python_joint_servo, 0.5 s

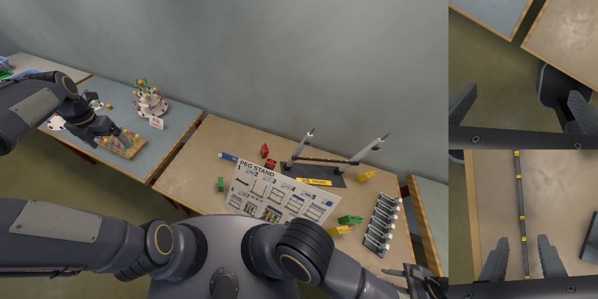R joints -43 -63 -112 78 -55 69 -137, -26 -632 70, 10 24 -97, 92 -39 0, 34. L joints 18 3 -2 93 -19 77 -17, 369 411 402, 0 0 -100, 0 -100 0, 110. Torso joints 567. Base. Head 0 54. Camera 43 -1 831, 58 0 -81, 0 -100 0
right.servo_j([-0.746, -1.101, -1.956, 1.367, -0.959, 1.197, -2.392])
right.gripper.move(0.034)
left.servo_j([0.315, 0.057, -0.036, 1.621, -0.333, 1.352, -0.296])
left.gripper.move(0.110)
torso.move(0.567)
base.move(0.000, 0.000, 0.000)
head.move(0.002, 0.950)

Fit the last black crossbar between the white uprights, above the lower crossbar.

right.servo_j([-0.779, -1.183, -2.013, 1.378, -1.024, 1.111, -2.356])
right.gripper.move(0.016)
head.move(0.003, 0.950)
